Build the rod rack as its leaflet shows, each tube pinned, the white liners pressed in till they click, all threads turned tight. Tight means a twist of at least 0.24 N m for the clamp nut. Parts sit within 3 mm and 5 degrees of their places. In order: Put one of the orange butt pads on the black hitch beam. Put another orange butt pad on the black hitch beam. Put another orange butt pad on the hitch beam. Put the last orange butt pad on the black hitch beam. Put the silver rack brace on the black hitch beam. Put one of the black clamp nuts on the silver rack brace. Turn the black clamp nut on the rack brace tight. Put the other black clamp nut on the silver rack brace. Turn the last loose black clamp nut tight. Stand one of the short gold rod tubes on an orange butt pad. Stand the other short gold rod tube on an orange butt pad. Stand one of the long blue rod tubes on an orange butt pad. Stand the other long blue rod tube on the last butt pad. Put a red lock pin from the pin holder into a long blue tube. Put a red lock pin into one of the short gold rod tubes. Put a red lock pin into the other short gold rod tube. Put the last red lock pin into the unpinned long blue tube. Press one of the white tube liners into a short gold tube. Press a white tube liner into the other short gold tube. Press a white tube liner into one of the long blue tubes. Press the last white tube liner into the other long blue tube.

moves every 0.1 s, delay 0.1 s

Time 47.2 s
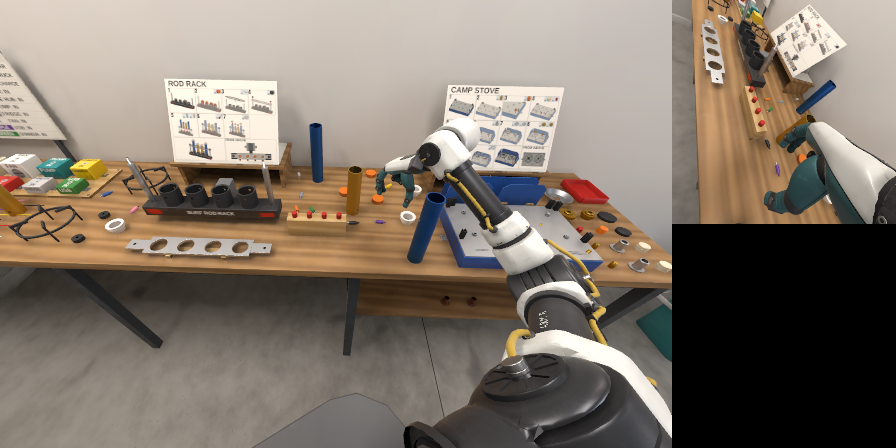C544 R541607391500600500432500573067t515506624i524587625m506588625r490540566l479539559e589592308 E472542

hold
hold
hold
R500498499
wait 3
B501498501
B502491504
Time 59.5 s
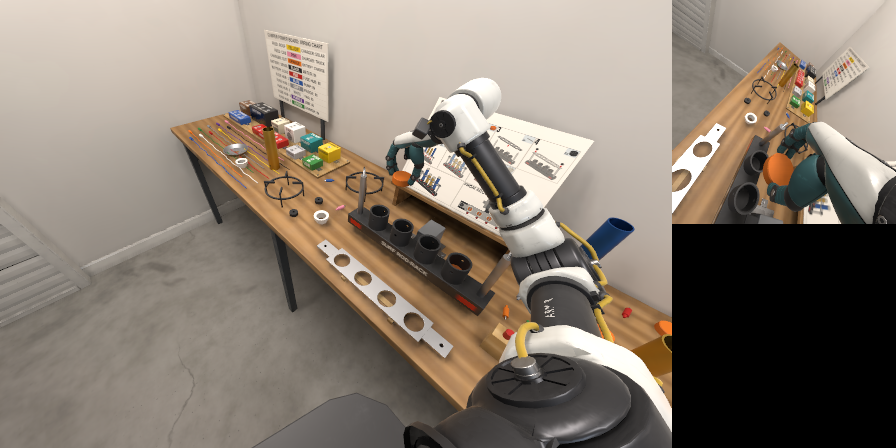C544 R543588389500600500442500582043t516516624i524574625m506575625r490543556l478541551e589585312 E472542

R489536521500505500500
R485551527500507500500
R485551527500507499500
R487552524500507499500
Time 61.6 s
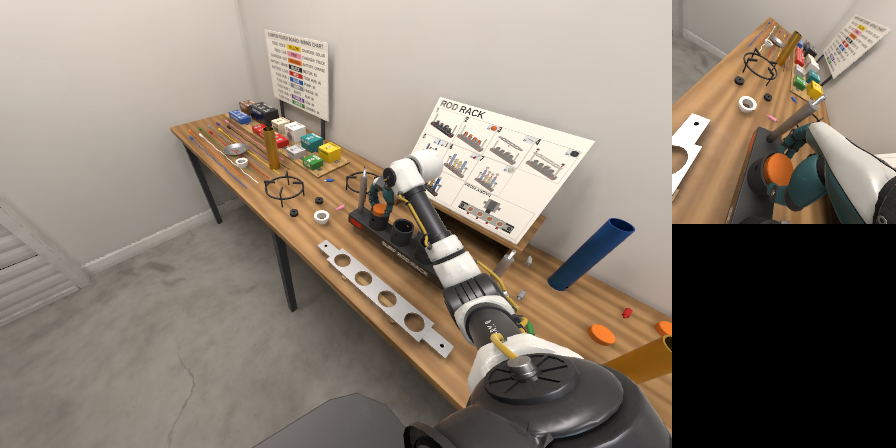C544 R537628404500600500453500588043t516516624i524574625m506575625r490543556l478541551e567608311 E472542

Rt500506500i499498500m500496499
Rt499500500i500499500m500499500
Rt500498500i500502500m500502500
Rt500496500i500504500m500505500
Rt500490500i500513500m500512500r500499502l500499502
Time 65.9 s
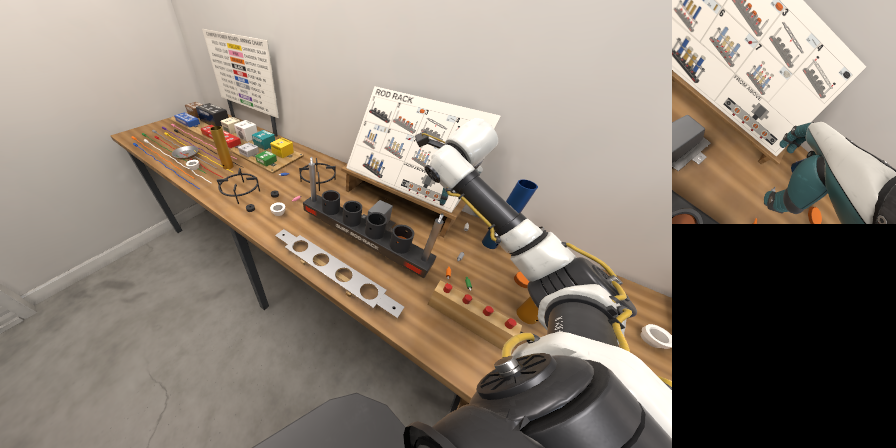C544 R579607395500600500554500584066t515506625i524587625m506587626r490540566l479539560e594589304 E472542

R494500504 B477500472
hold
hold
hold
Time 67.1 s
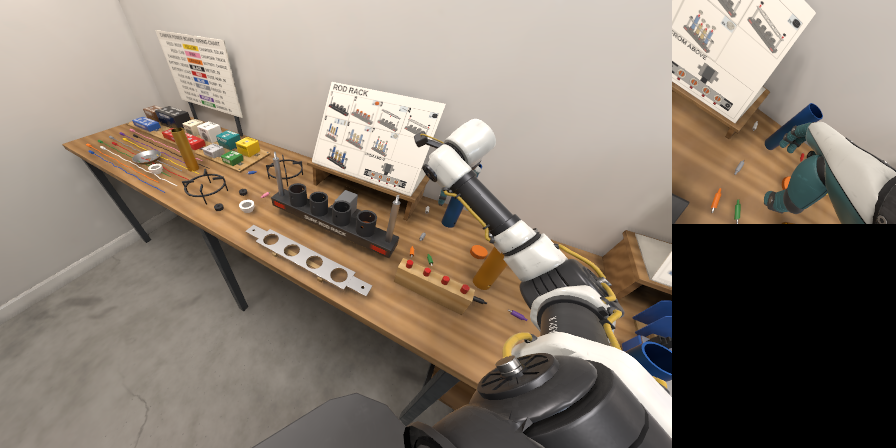C544 R579607396500600500554500584066t515506625i524587625m506587626r490540566l479539560e593591305 E472542

R511505497500507500500
R523512494500514500500
R531518493500519500500
R531517493500520500500
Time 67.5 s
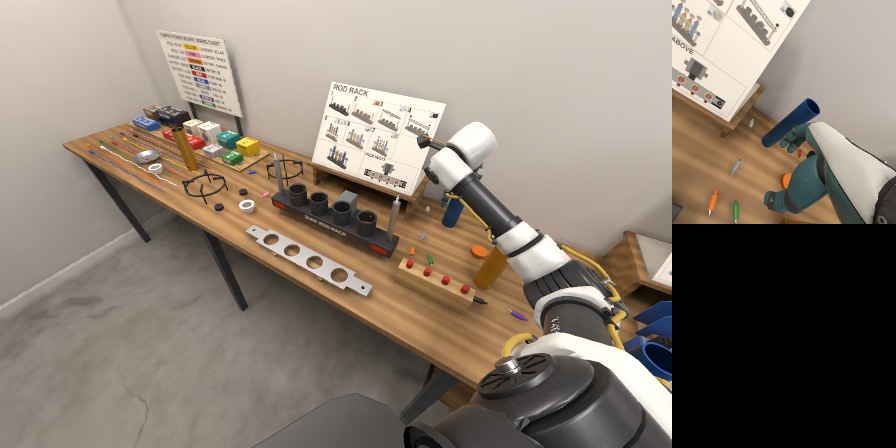C544 R583610395500600500561500579066t515506625i524587625m506587626r490541566l479539560e595590304 E472542

R531519494500520500500
R530518494500519499500
R530519493500519499500
R529519493500519499500
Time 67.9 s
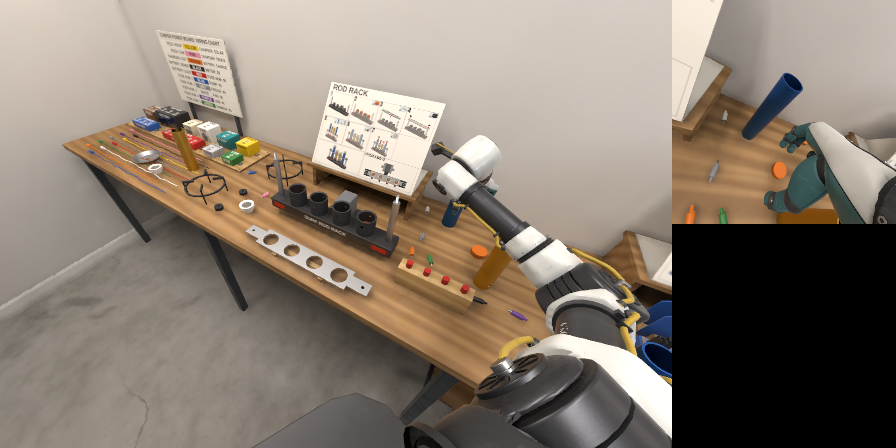C544 R595618393500600500579500561066t515506625i524587625m506587626r490541566l479539560e597589301 E472542

R529521493500520500500
R528522494500519500500
R527522494500519500500
R526522494500519499500
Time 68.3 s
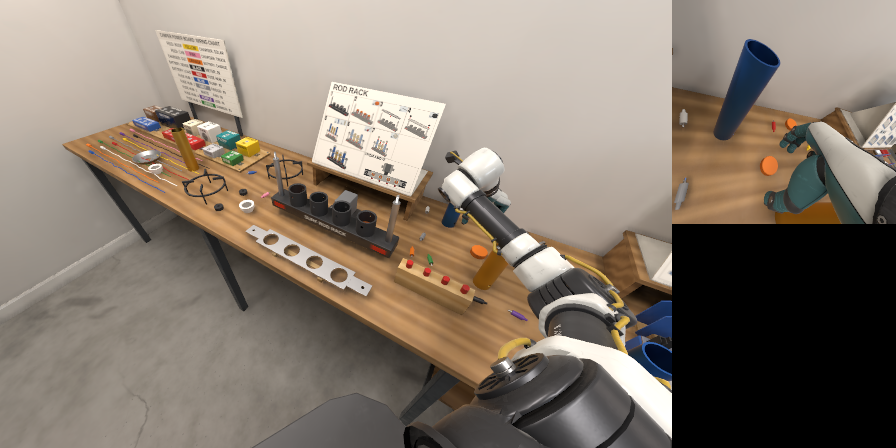C544 R606626391500600500592500539066t515506625i524587625m506587626r490540566l479539560e595592301 E472542

R525523494500520499500
R524526494500520499500
R520528495500519500500
R515528496500518499500
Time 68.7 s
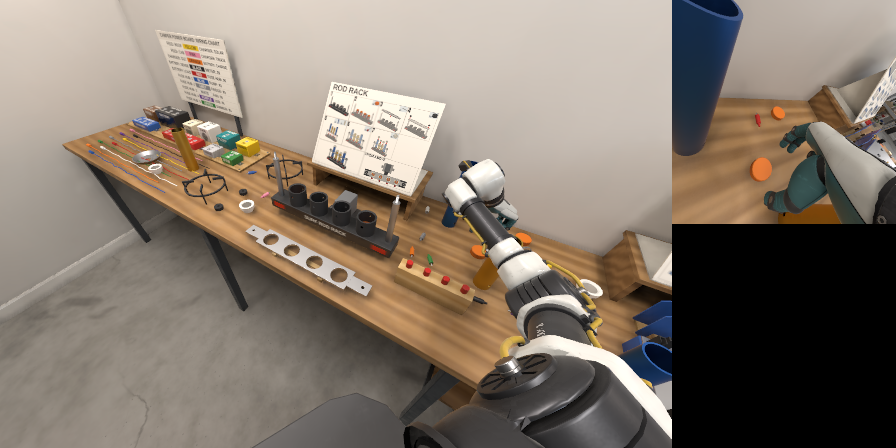C544 R616635390500600500599500517066t515506625i524587625m506587626r490541566l479539560e588597305 E472542

R508519497501512499500
hold
hold
hold
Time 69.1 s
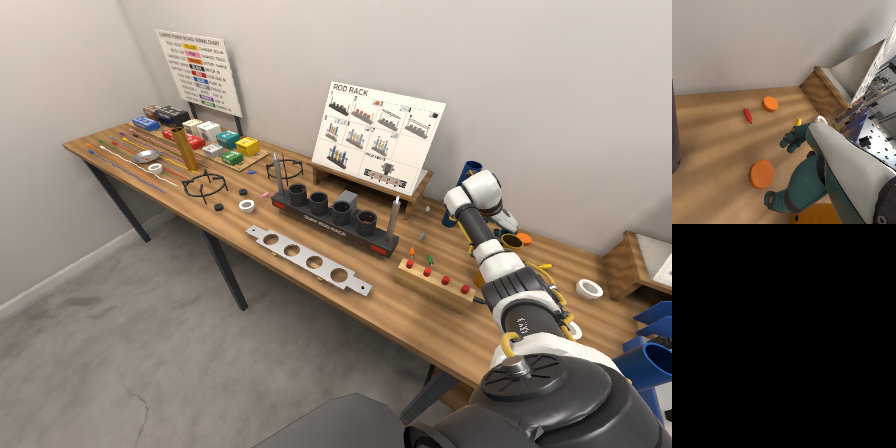C544 R621644389500600500600500497066t515506625i524587625m506587626r490541566l479539560e581600308 E472542

R499498498500500500500
R499509499
R499527500
R498539500
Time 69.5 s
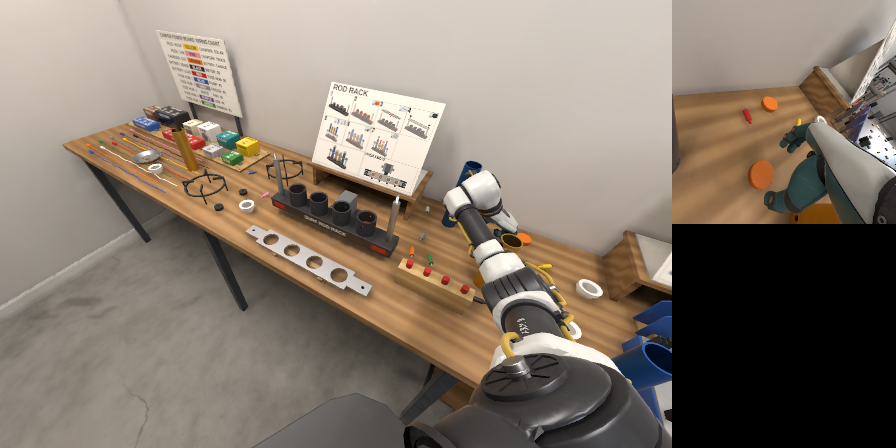C544 R621644389500600500600500497066t515506625i524587625m506587626r490540566l479539560e581600309 E472542

R498536500
R499523499
R499510498
hold
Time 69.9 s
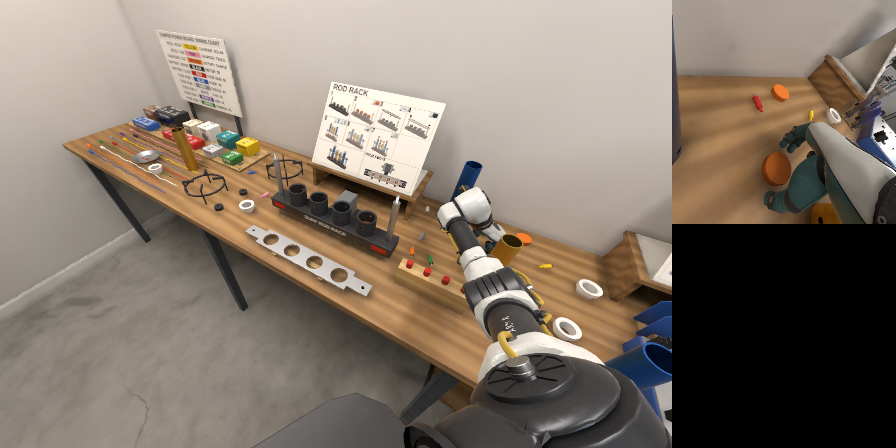C544 R621659389500600500600500497066t515506625i524587625m506587626r490541566l479539560e574603311 E472542

hold
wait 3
R500497498
hold
R500497498
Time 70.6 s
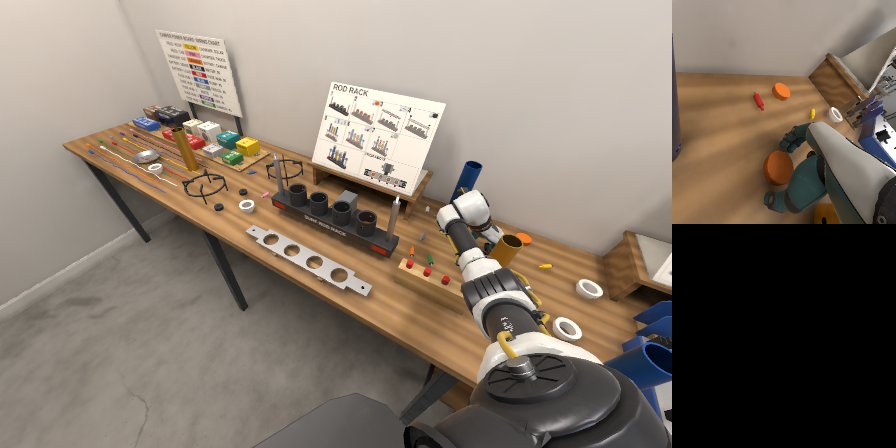C544 R621660389500600500600500497066t515506625i524587625m506587626r490540566l479539560e574604311 E472542

R500497498
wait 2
Rt500504500i499494500m500495500
hold
Rt500504500m500495500
Rt500504500i500495500m500495500
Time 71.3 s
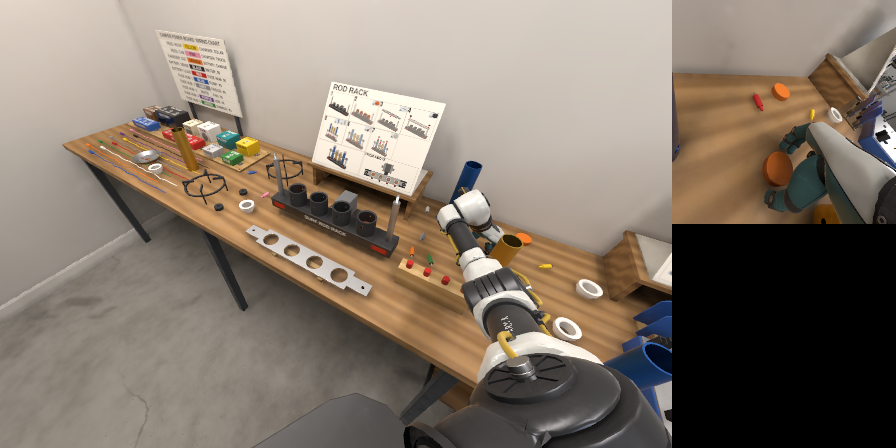C544 R621660389500600500600500497060t515509625i524583625m506584626r490541566l479539560e574604311 E472542

Rt500504500i500495500m500495500
Rt500504500i500495500m500495500
Rt500504500i500495500m500494500
Rt500504500i500495500m500494500
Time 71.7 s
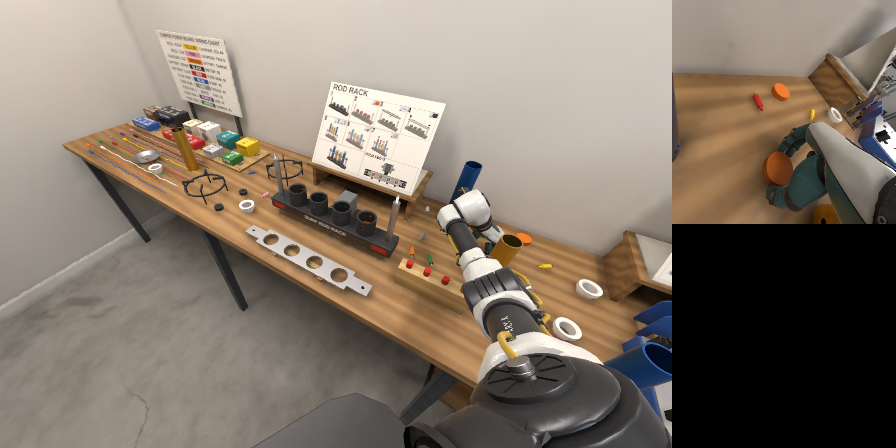C544 R621660389500600500600500497050t515513625i523577625m506578626r490541566l479539560e574604311 E472542

Rt500504500i500495500m500494500
Rt500502500i501500500m500499499
Rt500507499i500499500m500498499r500500499l500500499
Rt500512498i500497499m500496498r500500497l500500497
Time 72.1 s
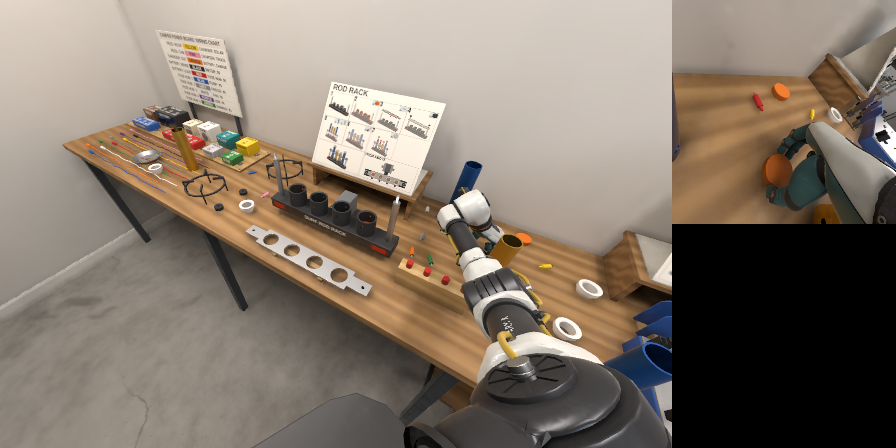C544 R621660389500600500600500497046t515514625i524574625m506574626r490541566l479539560e574604311 E472542

R499495498t500512498i499495499m500494498
R499480498t501512498i499493499m500492498r500500497
R499463498500499500500r500500497l501501497
R497448499500494500500
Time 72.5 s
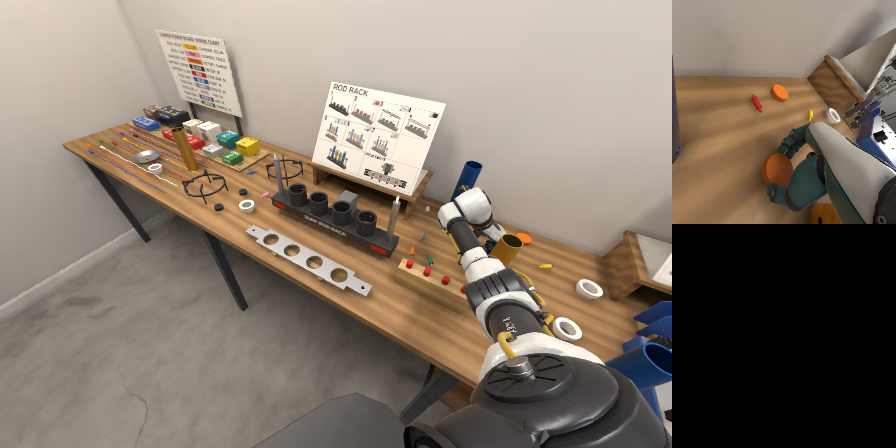C544 R621656389500600500600500497044t515516624i524574625m506574625r490540562l479539557e575603310 E472542

R493443499500488500500r500500497
R485440501500482500500t501513499m500494499r500500497l500500498
R476442502500480500500
R467446504500479501500r500501497l500500498
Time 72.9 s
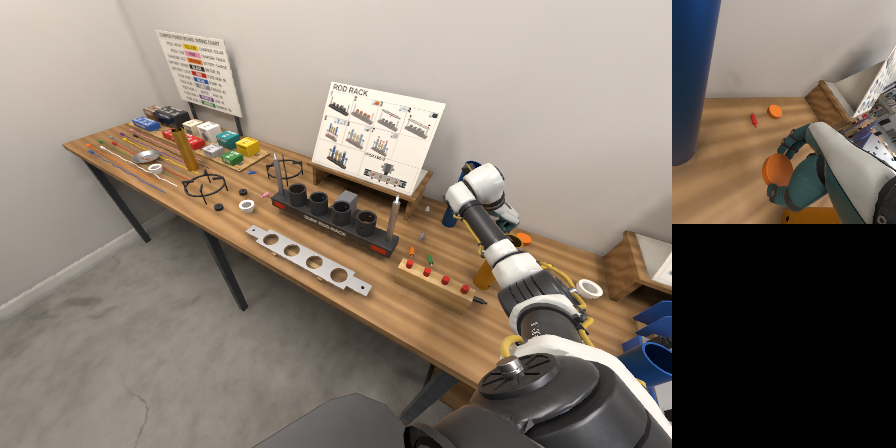C544 R617635390501600500599499514043t515515624i524574625m506574625r490540559l479540554e587598305 E472542

R461450505499478501500
R456455506499478501500
R452458507500478500500m500493498r499501499l500501499
R449462508500478500500
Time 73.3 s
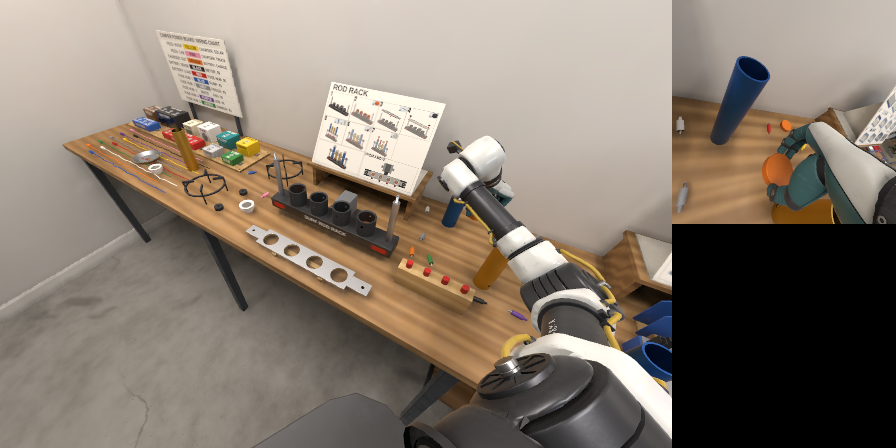C544 R602617392500600500591500541043t516516625i524574625m506574626r490541557l479540552e593592304 E472542

R448466508500479500500
R445469509500479501500
R444472509500479501500
R442476509500478500500
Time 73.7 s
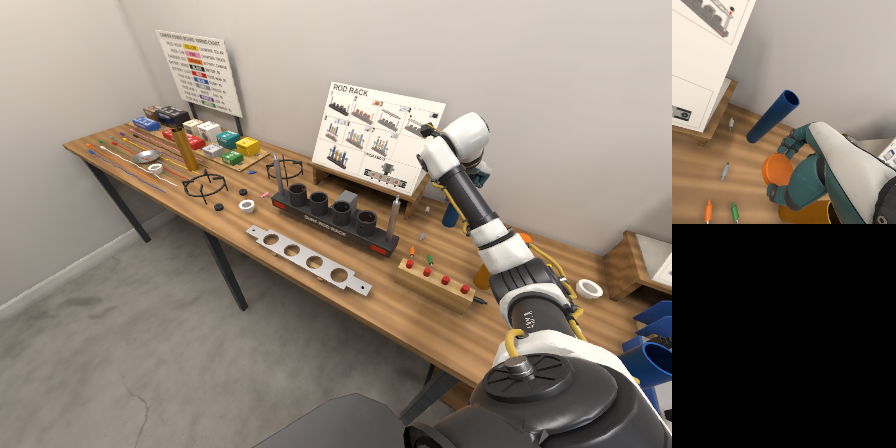C544 R582604396500600500576500565043t516516625i524574625m506574626r490542556l478541551e584596310 E472542

R441479509500478500500
R440482509500479500500
R440485509500479500500
R439489509500478500500
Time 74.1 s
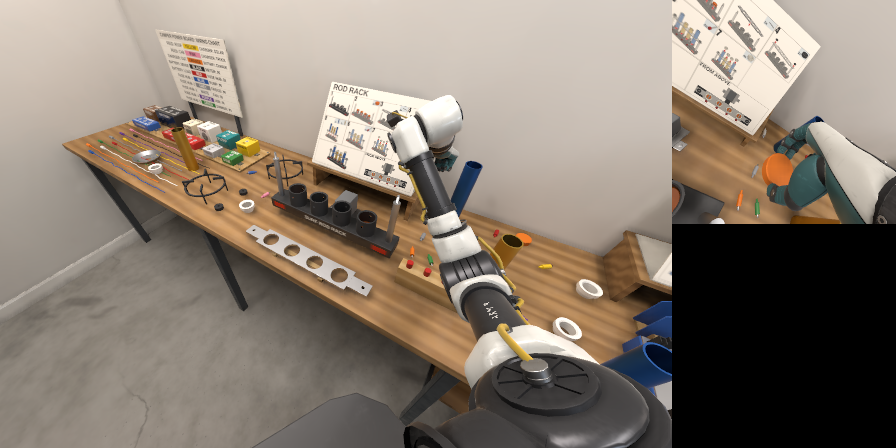C544 R560597399500600500554500584043t516516625i524574625m506574626r490542556l478541551e564600318 E472542

R439492509500478500500
R439496509500479500500
R440501509501479500500
R440508508501479500500
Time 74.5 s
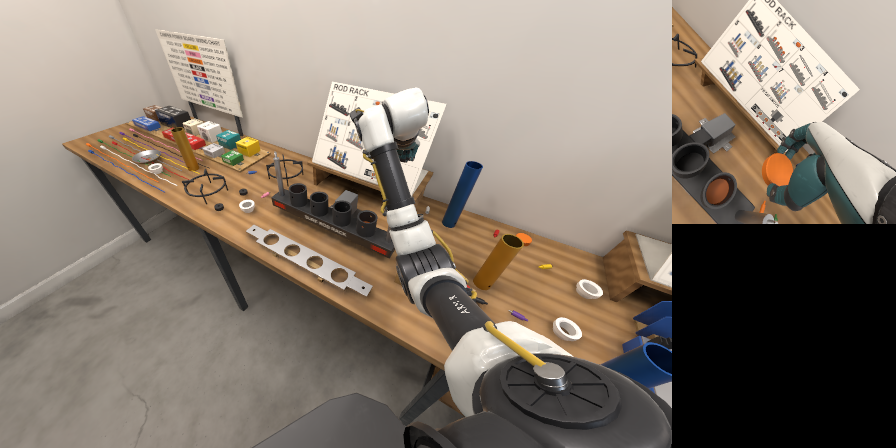C544 R537595403500600499528500596043t516516625i524574625m506574626r490542556l478541551e544601323 E472542

R442515508501479501500
R446526507500478501500
R454534507500478501500
R466546504500479500500
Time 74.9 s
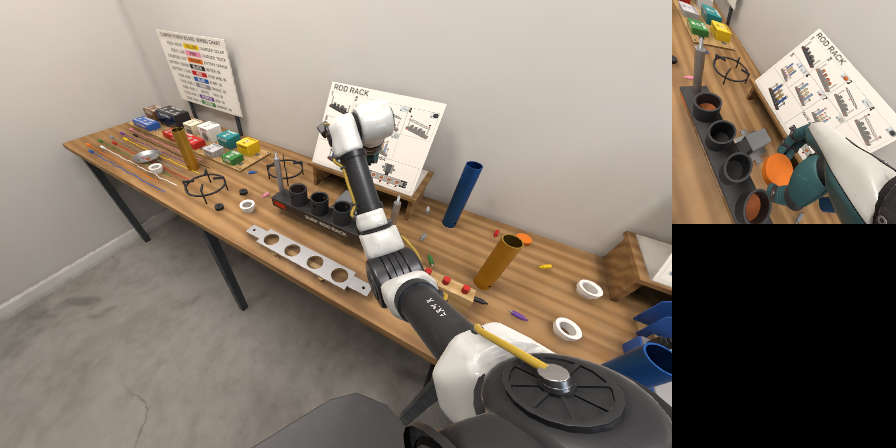C544 R515603407500600500499500600043t516516625i524574625m506574626r490542556l478541551e530602322 E472542

R478549502501481500500
R490536500501487500500
R497514499
R500500499500499501500
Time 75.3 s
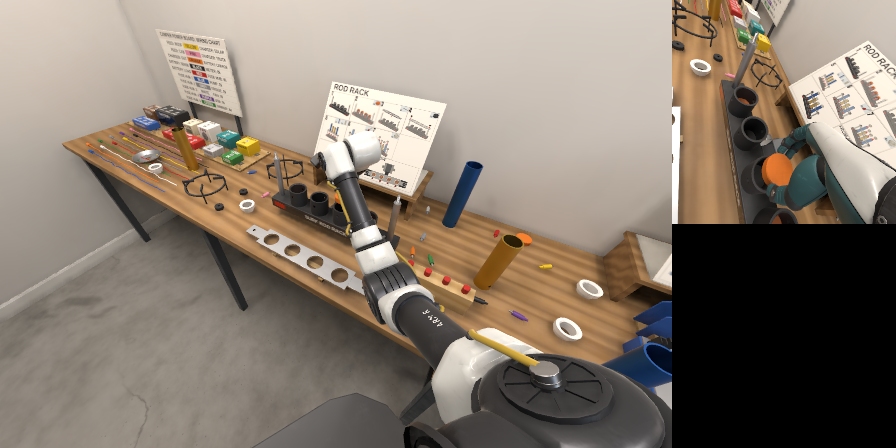C544 R507619408501600500477500597043t516516625i524574625m506574626r490542556l478541551e529608317 E472542

hold
hold
hold
R500498498
R500500498
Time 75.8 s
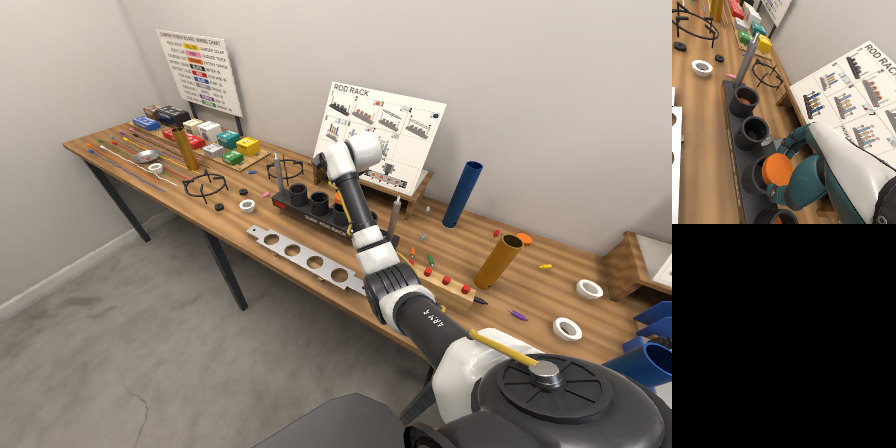C544 R507619408500600500477500597043t516516625i524574625m506574626r490542556l478541551e529608317 E472542

R500510499
R500520501
R500522501
R500516500
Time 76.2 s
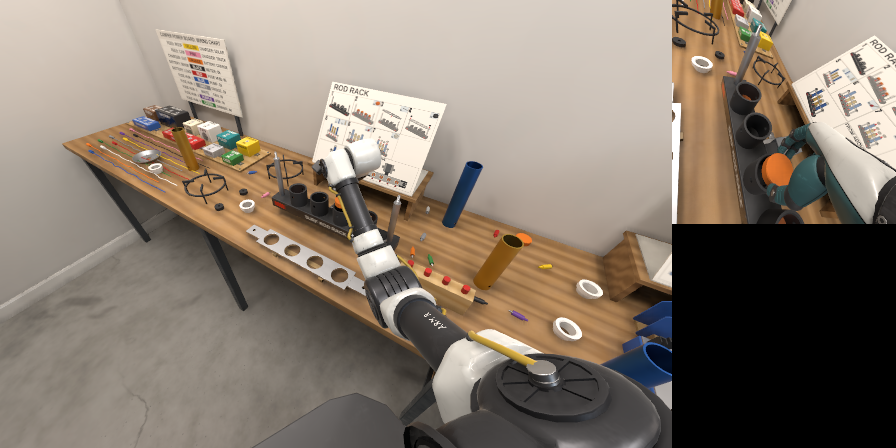C544 R507623409500600500477500597043t516516625i524574625m506574626r490542556l478541551e530609316 E472542

R499507499
hold
hold
hold
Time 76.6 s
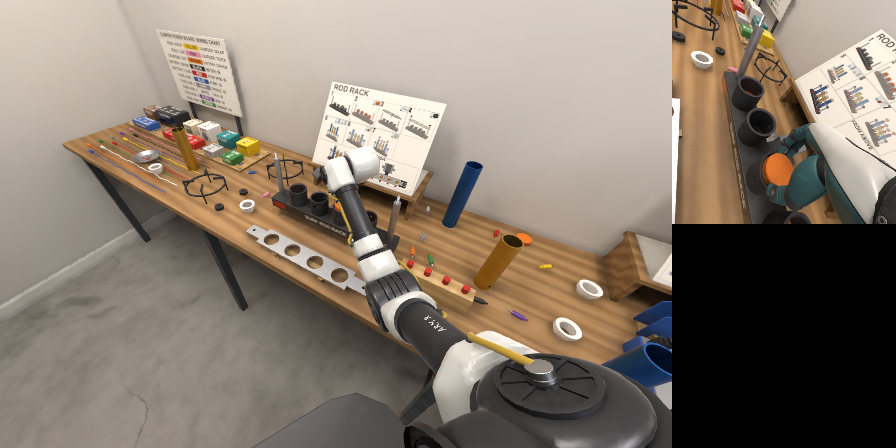C544 R507628409500600500477500597043t516515625i524574625m506574625r490542556l478541551e530611315 E472542

Rt500510499i500496499m500496499r500501499l500501500
Rt500503500i500499500m500498500r500501500
Rt500499500i500501500m500501500r500499500l500499500
Rt500497500i500503500m500503500r500499500l500499500
Rt500495500i500505500m500505500
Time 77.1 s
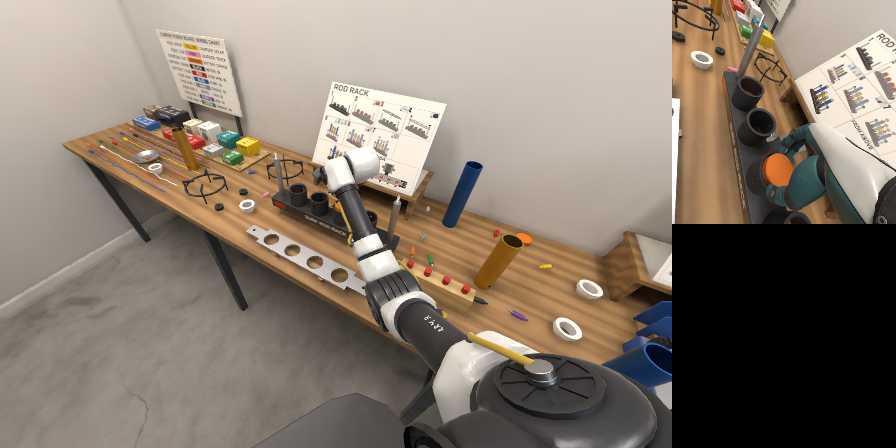C544 R507628409500600500477500597045t516514625i524574625m506574626r490542556l478542551e530611314 E472542

Rt500489500i500513500m500514500r500500503l501499502
Rt499493500i500511500m500511500r500499504l501499505
Rr500499507
hold
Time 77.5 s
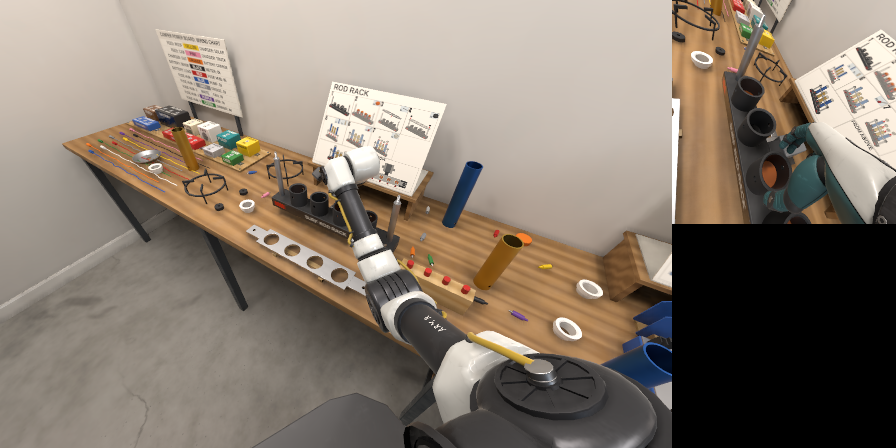C544 R507628409500600500477500597067t515505625i524586625m506587626r490541559l478540554e530611315 E472542

Rt500501500r500500504l500500502
R500495498r500500502l500500502
R500485498r500500502
R501472499r500500502l500500502
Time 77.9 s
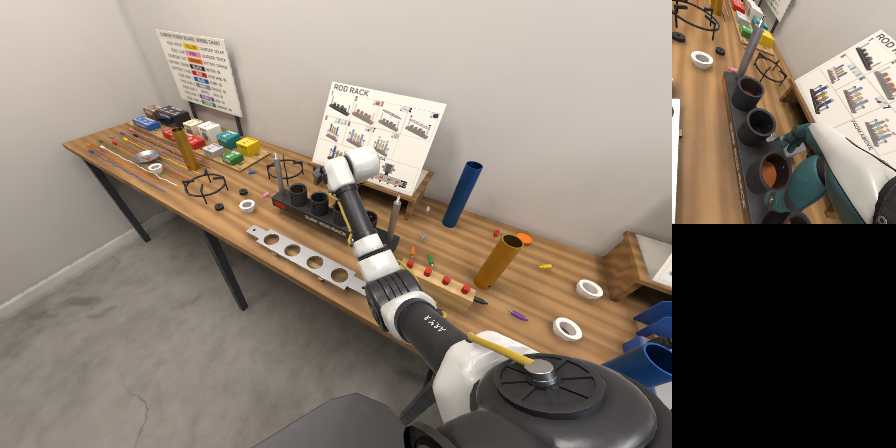C544 R507627409500600500477500597067t515506625i524587625m506588626r490540564l478539558e530611315 E472542

R506460500
R514454500500501500500l501500501
R525451501500502500500
R533452502500503500500
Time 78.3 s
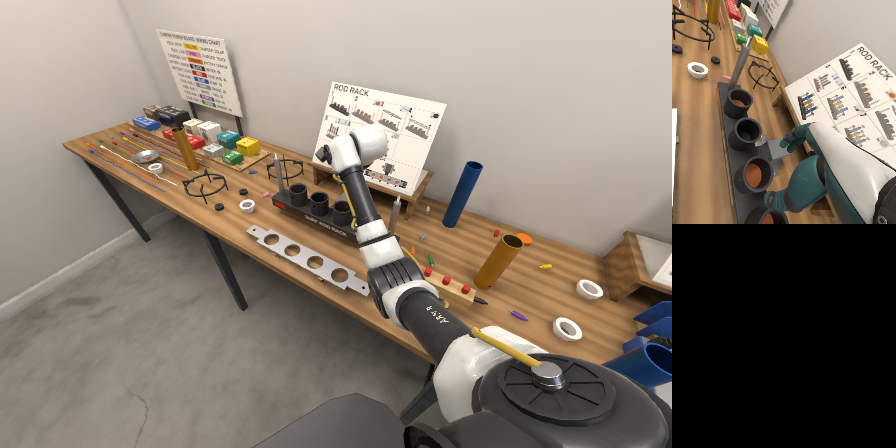C544 R511612409500600500478500598066t515506625i524587625m506588626r490540566l478539559e531606319 E472542

R538454503500503499500
R539456502500503500500
R540457502500503500500
R541456502500503500500
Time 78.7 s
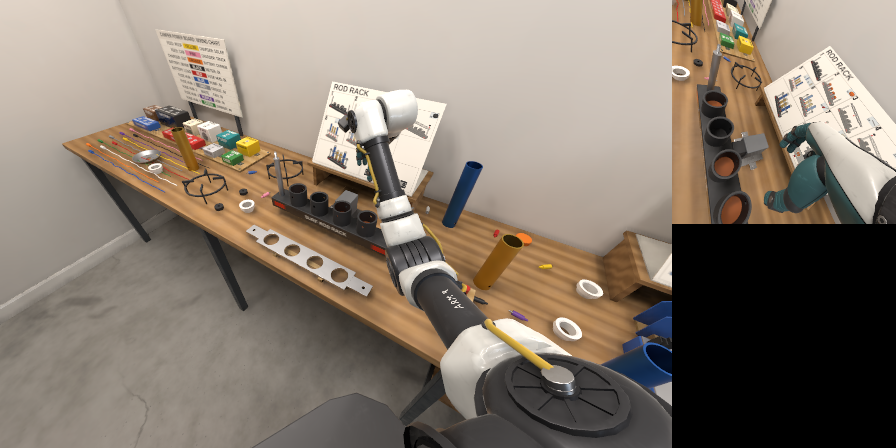C544 R525596411500600500482500598066t515506625i524587625m506588626r490540566l479539559e539598325 E472542

R541456503500503500500
R541458503500503500500
R542458503500503500500
R542458503500503499500
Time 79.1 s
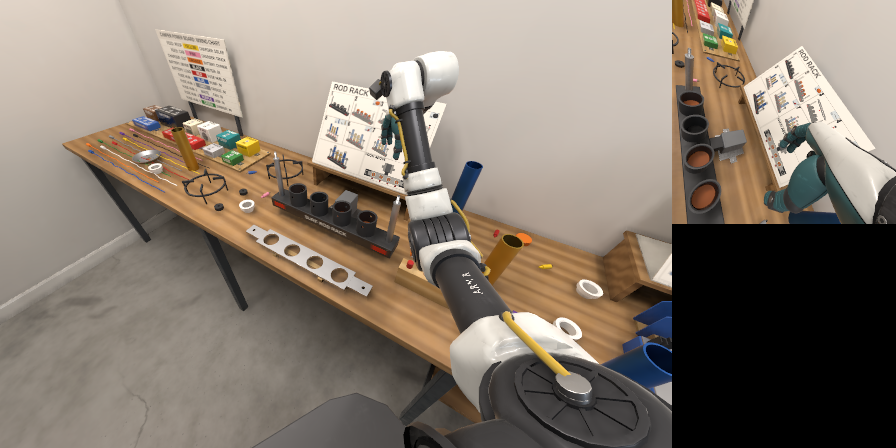C544 R541580413500600500486500599066t515506625i524587625m506588626r490540566l479539559e548587330 E472542

R542458502500503499500
R539461502501503500500
R526473500501502500500
hold
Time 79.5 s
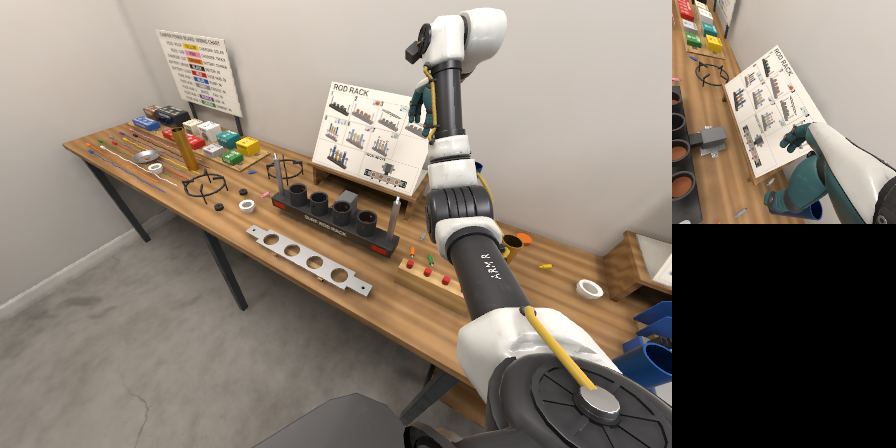C544 R557565414500600500490500599066t515506625i524587625m506588626r490540566l479539559e553573334 E472542

hold
hold
R499498499
hold
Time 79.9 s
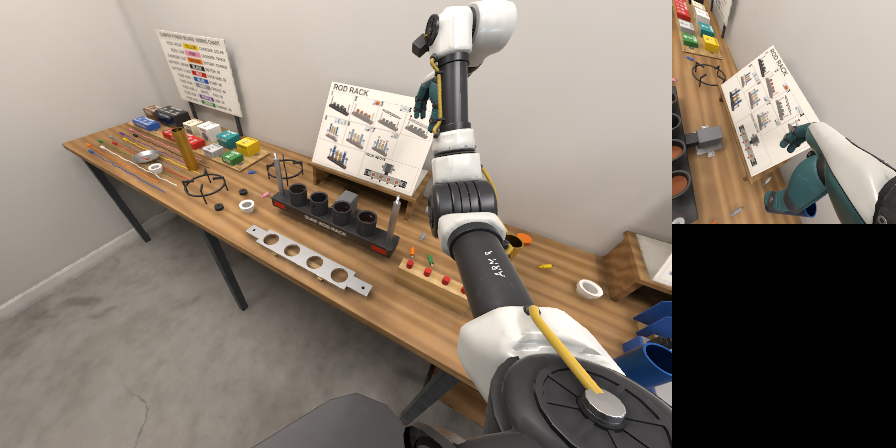C544 R558564414500600500490500599066t515506625i524587625m506588626r490540566l479539559e554571334 E472542

hold
B501498495
B506492482
B512483464
B517475447
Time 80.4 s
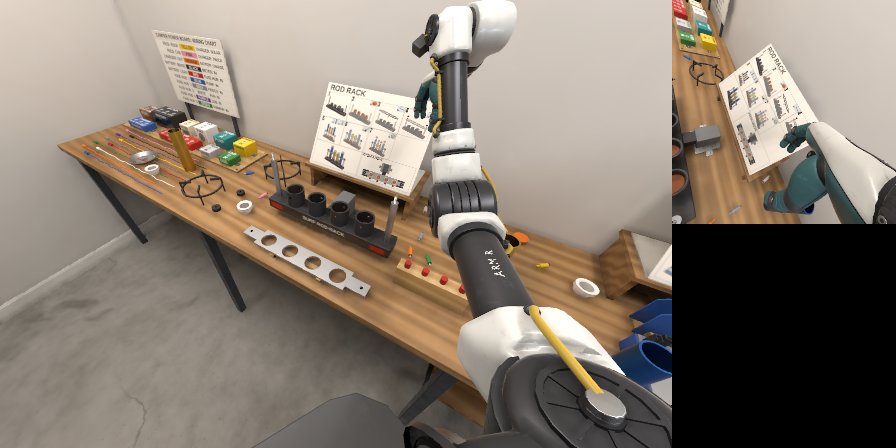C544 R558563415500600500490500599066t515506625i524587625m506588626r490540566l479539559e554571335 E472542

B519470438
B519470437
B517473443
B513480456
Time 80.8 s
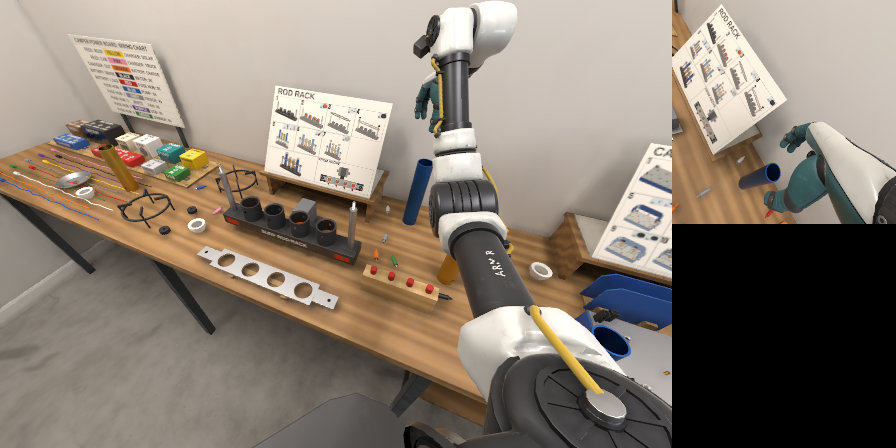C544 R559564415500600500490500600066t515506625i524587625m506588626r490540566l479539559e557570334 E472542

B508489475
hold
hold
hold
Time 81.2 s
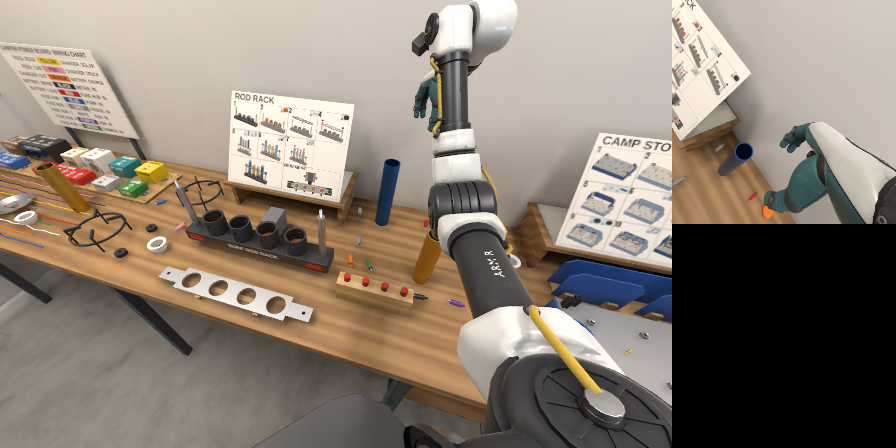C544 R557564413500600500490500600066t515506625i524587625m506588626r490540566l479539559e552571333 E472542

hold
hold
hold
hold
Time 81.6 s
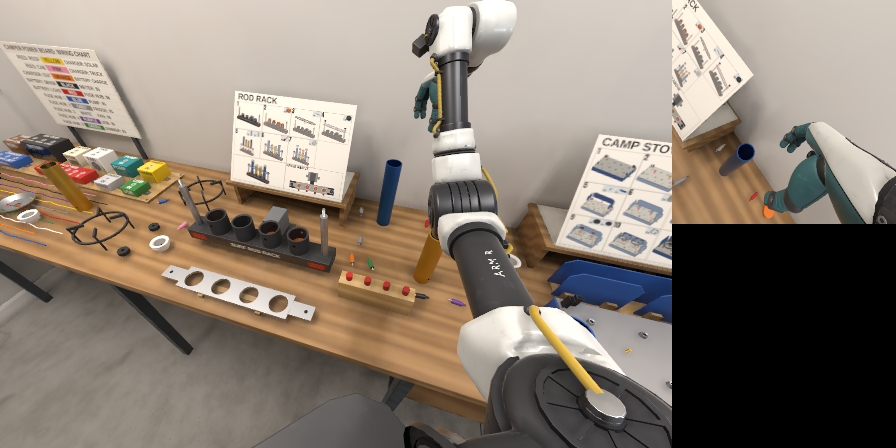C544 R558564414500600500490500599066t515506625i524587625m506588626r490540566l479539559e554571334 E472542

hold
hold
hold
hold
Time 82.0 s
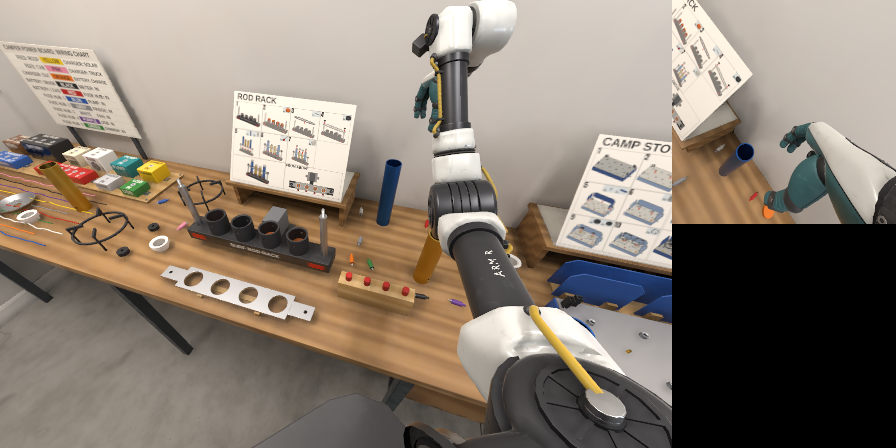C544 R558564414500600500490500600066t515506625i524587625m506588626r490540566l479539559e554571334 E472542

R500501499
R500507499e501508501
R499516498e502518502
R499525498e502527502
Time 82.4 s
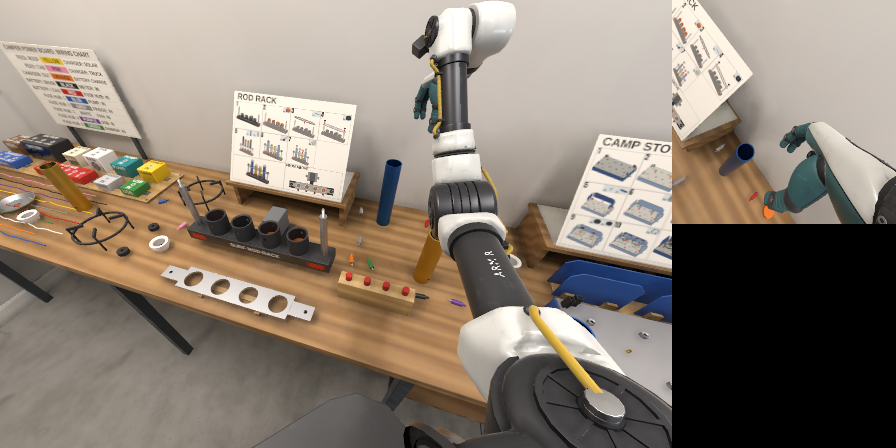C544 R558564414500600500490500600066t515506625i524587625m506588626r490540566l479539559e554571334 E472542

R499528499e504530502
R499528499500500500500e505531502
R499525498e504528503
R500521498e503525503
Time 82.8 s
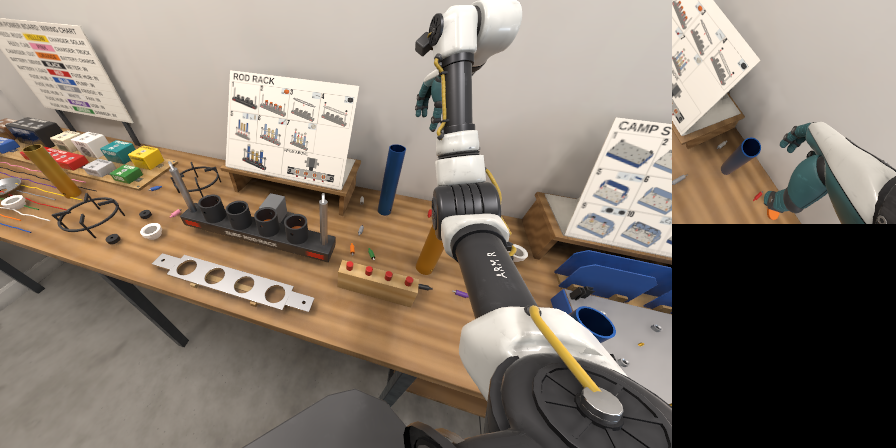C545 R560566412500600500490500600066t515506625i524587625m506588626r490540566l479539559e557573332 E472542

R500520498e503525503
R500521498e503526504
R500520498e503526504
R500516497e502524505
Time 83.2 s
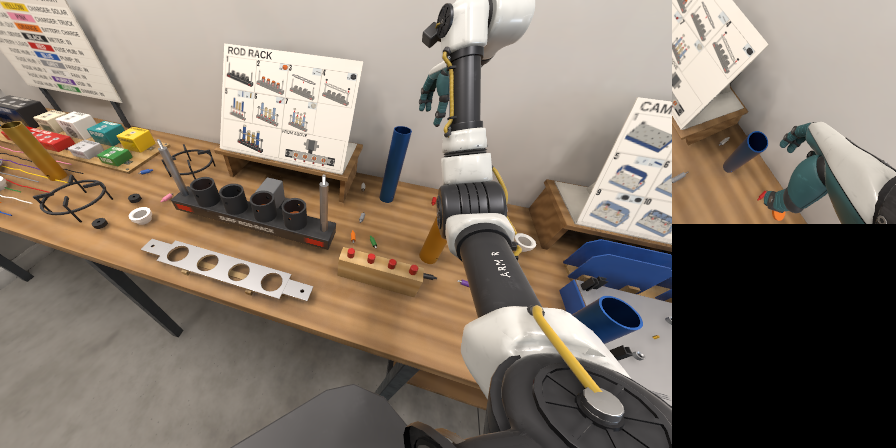C547 R562565409500600500490500600066t515506625i524587625m506588626r490540566l479539559e559574330 E472542

R500509497e501517505
R499501497
R500496497
hold
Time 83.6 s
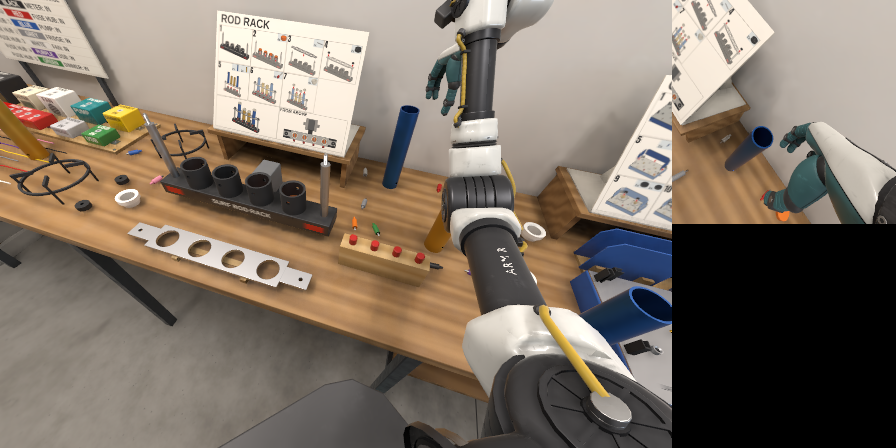C549 R564561404500600500490500600066t515506625i524587625m506588626r490540566l479539559e562571327 E472542

hold
hold
R514513501500501500500
R530526503500502500500
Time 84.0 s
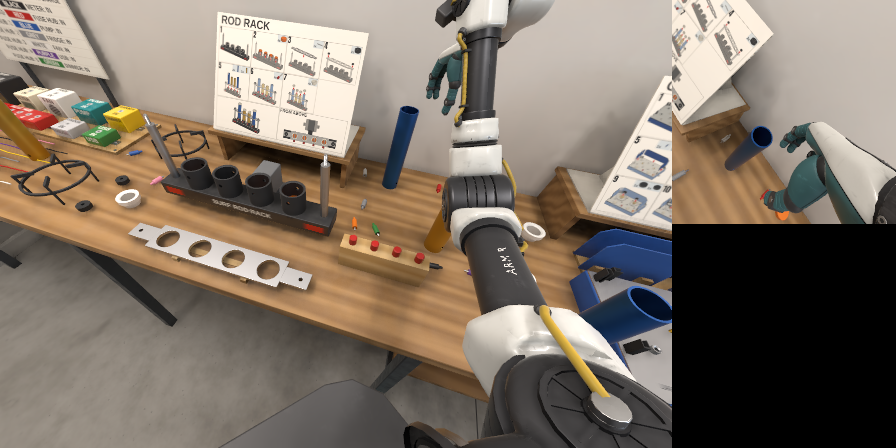C548 R564561404500600500490500600066t515506625i524587625m506588626r490540566l479539559e562571328 E472542

R542535504500503500500
R542535503501503500500
R540535503501503500500
R539535503
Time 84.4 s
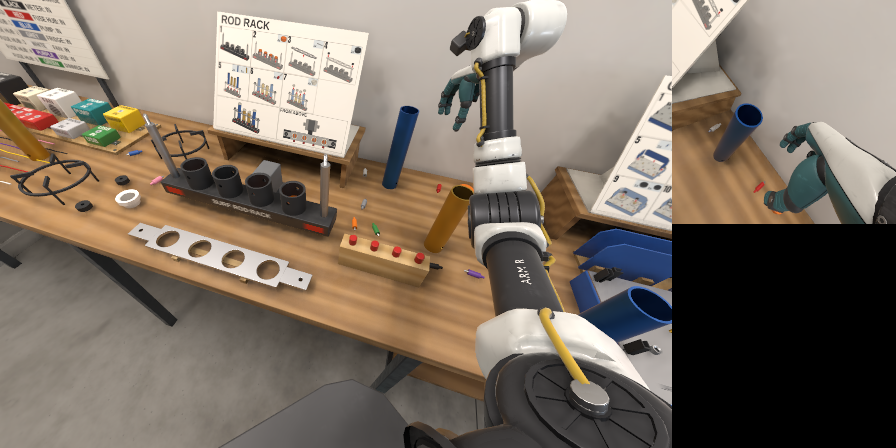C548 R577573406500600500494500600066t515506625i524587625m506588626r490540566l479539559e575576322 E472542

R539536503500502500500
R539537503500503500500
R539538503500504500500
R538537503501503500500
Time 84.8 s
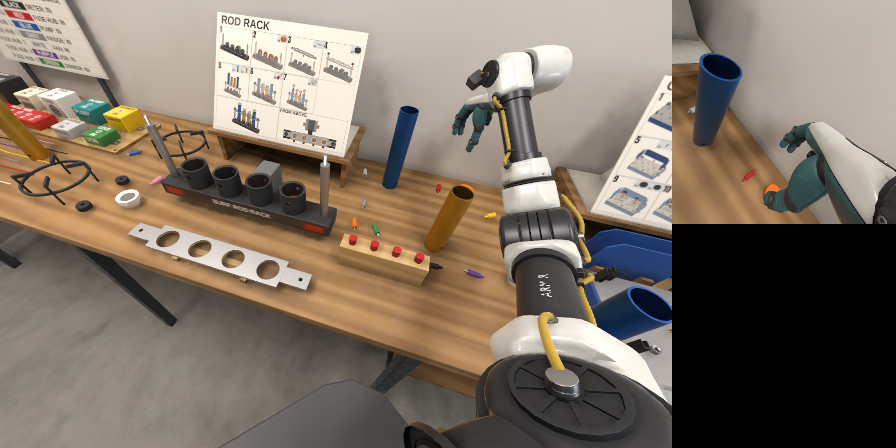C548 R593587408500600500497500600066t515506625i524587625m506588626r490540566l479539559e587578314 E472542

R536539503501503500500
R534540502
R530543502500503500500
R525542501500503499500
